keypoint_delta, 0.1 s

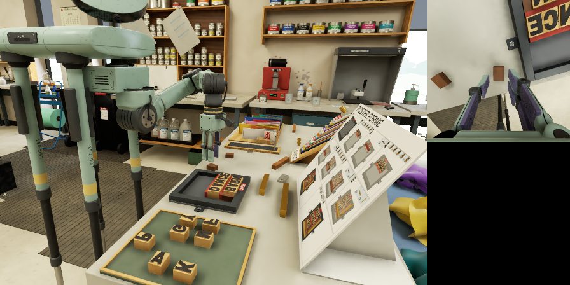R 0 313 885, 0 100 0, -59 0 -81, 38. Base. Camera 365, 0 29 96, 100 -2 0

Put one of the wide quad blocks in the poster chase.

R501512499499499500499499501 B500500500
